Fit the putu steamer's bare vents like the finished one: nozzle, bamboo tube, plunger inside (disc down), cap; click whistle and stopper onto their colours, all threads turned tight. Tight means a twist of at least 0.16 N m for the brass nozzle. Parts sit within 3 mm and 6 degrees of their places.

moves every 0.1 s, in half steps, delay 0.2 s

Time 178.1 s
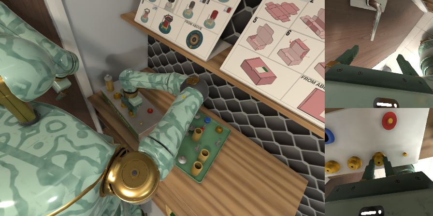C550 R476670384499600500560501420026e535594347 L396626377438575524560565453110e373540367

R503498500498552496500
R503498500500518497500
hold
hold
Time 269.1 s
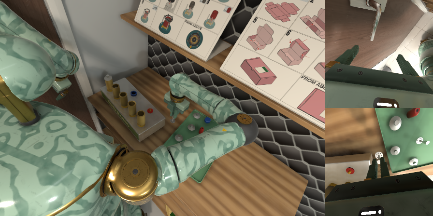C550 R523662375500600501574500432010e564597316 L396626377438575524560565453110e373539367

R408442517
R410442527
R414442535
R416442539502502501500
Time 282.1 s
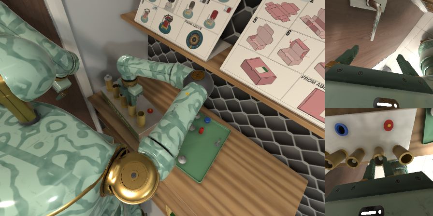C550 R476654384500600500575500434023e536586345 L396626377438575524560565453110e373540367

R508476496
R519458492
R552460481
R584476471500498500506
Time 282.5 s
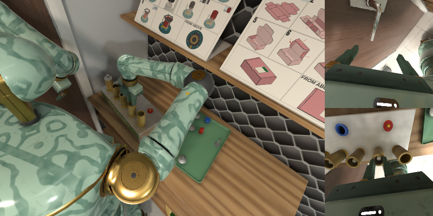C550 R477652384500600500575500434023e536585344 L396626377438575524560565453110e373540367

R599502465500496500500
R603522463500496500500
R600534463498496499500
R600540463498494499500
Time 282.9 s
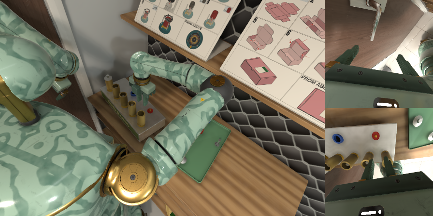C550 R492647379499600501576501435029e549583334 L396626377438575524560565453110e373540367

R599542465498494499500
R598542467498496499500
R598542467500496500500
R598542467500494500500
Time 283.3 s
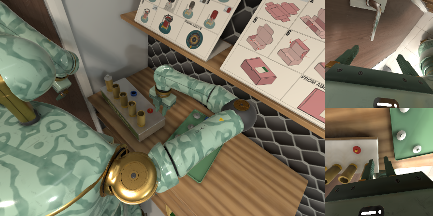C550 R517656371499600500579501439029e565592314 L396626377438575524560565453110e373540367

R601536469
R605530470500496497500
R607520471500494497500
R605510473500494500500
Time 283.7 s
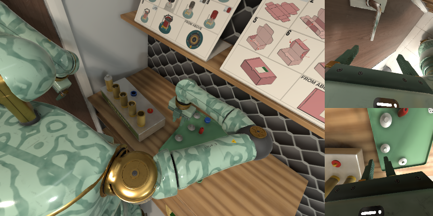C550 R536664365499600500581501441029e570598301 L396626377438575524560565453110e373540367

R607500477500496500500
R607494477500496500500
R607490480501496498500
R606494481500496497500
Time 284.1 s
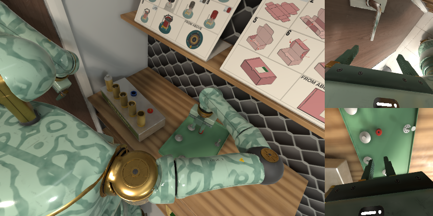C550 R559667359499600500583501444029e572601288 L396626377438575524560565453110e373540367

R596508484
R580524488
R545530493
R514526499
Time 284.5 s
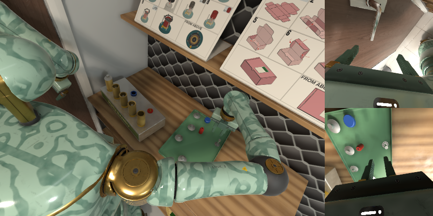C550 R582666354499600500584501446029e573602283 L396626377438575524560565453110e373540367

R499514502
hold
hold
hold
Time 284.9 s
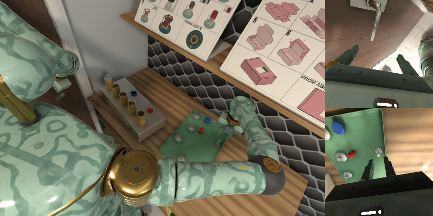C550 R588672354500600500584500446029e573604284 L396626377438575524560565453110e373540367

hold
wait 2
R500516500
R500532500
R500540500
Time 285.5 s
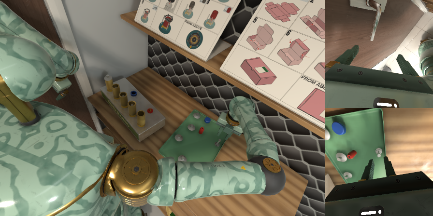C550 R588673354500600500584500446029e573604284 L396626377438575524560565453110e373539367

R500536500
R498526499
R498516499
R500508500
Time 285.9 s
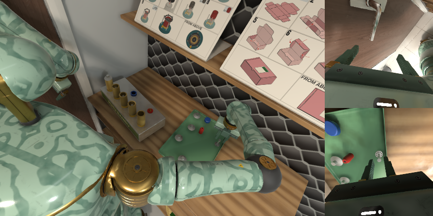C550 R588680354500600500584500446029e572606286 L396626377438575524560565453110e373540367

hold
hold
hold
R498498499500500500472
hold
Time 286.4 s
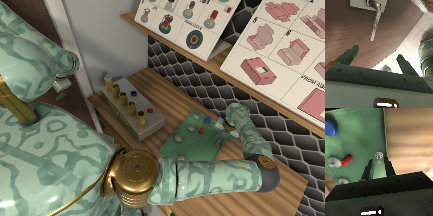C550 R588682354500600500584500446029e572607286 L396626377438575524560565453110e373540367

hold
hold
R498488499
R496466499
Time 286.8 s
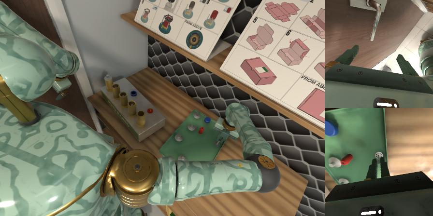C550 R588682354500600500584500446011e572607286 L396626377438575524560565453110e373540367

R476448501
R443444500
R415452500
R401468501e501484493
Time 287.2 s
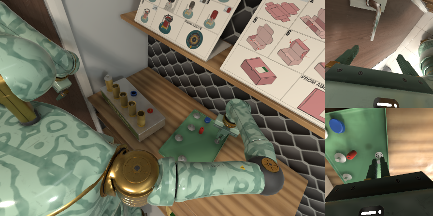C550 R584674354500600500584500446011e573605284 L396626377438575524560565453110e373540367

R395480502499502502500e500486503
R394484503e500490513
R392480505499502502500
R394474509
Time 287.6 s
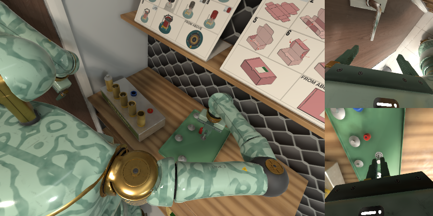C550 R560667355501600500584500446011e573601284 L396626377438575524560565453110e373539367

R399464513500502503500
R404456516500502503500
R408446517500502500500
R411440520500502500500
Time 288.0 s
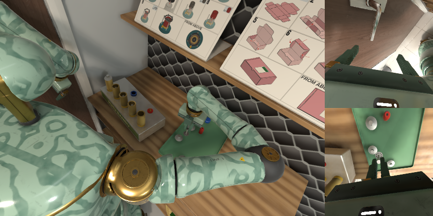C550 R541661357500600500583500445011e572599290 L396626377438575524560565453110e373539367

R413438521
R414438522499502502500e472444565
R414440522e465442567
R414442522500502500500e459448565
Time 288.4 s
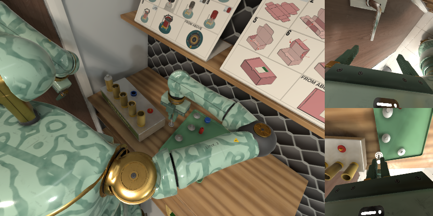C550 R522649361500600500583500444011e569592303 L396626377438575524560565453110e373539367

R408448523
R406458526502502501500
R410484524
R425518519
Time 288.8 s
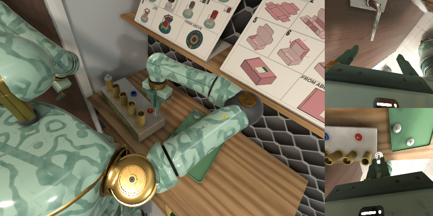C550 R500636367500600500582500442011e556577322 L396626377438575524560565453110e373539367

R449534512
R476534507
R494524501
hold
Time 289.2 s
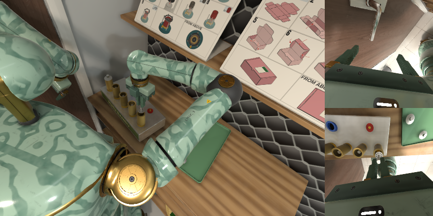C550 R488640370500600500581500442011e549577331 L396626377438575524560565453110e373539367

hold
hold
hold
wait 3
R501500498
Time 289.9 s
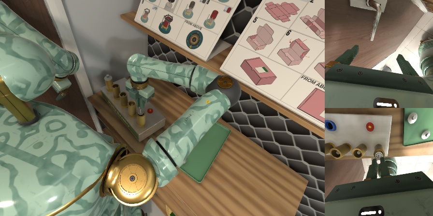C550 R488642370500600500581500442011e549579332 L396626377438575524560565453110e373539367

R501502498
R501508498
R500516497
R500526497
R498532499
